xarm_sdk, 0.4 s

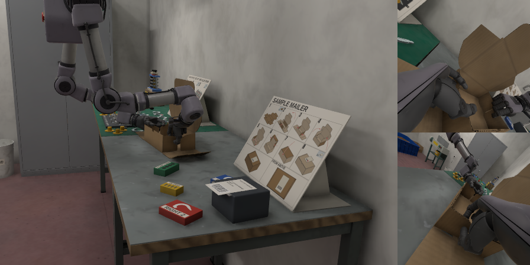R 389 -96 36, -2 20 -98, -9 98 20, 0, tips 16 37 107, 21 51 109, 5 45 62, -12 43 55, -28 40 51. L 376 118 68, 12 -99 -10, -99 -13 10, 25, tips 21 -18 125, 23 -72 126, 5 -44 69, -11 -40 61, -27 -38 56. Base. Camera -48 -1474 420, 36 91 -23, 93 -36 3
right.set_servo_cartesian([389.2, -95.9, 36.3, 168.4, 0.0, -174.7])
right.set_gripper_position(0)
right.move_thumb(15.8, 37.3, 107.3)
right.move_index(21.2, 50.5, 108.9)
right.move_middle(5.0, 44.7, 62.3)
right.move_ring(-11.8, 43.1, 55.3)
right.move_little(-27.7, 39.8, 50.9)
left.set_servo_cartesian([376.0, 117.9, 67.8, 135.9, -81.9, -38.8])
left.set_gripper_position(221)
left.move_thumb(21.2, -17.8, 125.1)
left.move_index(22.7, -71.8, 125.6)
left.move_middle(5.0, -43.7, 68.9)
left.move_ring(-11.4, -40.3, 60.5)
left.move_little(-27.1, -37.8, 55.7)
base.move(0.0, 0.0, 0.0)

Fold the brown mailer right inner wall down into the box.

right.set_servo_cartesian([387.0, -97.1, 37.6, 168.2, 0.0, -174.5])
right.set_gripper_position(5)
right.move_thumb(15.5, 34.1, 107.4)
right.move_index(21.2, 53.3, 109.1)
right.move_middle(5.0, 44.8, 62.2)
right.move_ring(-11.6, 42.3, 55.9)
right.move_little(-27.5, 39.8, 50.9)
left.set_servo_cartesian([374.0, 117.3, 62.0, 135.0, -81.6, -37.7])
left.set_gripper_position(386)
left.move_thumb(15.2, -7.1, 124.2)
left.move_index(23.9, -86.8, 125.9)
left.move_middle(5.0, -43.7, 67.5)
left.move_ring(-11.5, -41.4, 59.7)
left.move_little(-27.1, -38.3, 53.7)
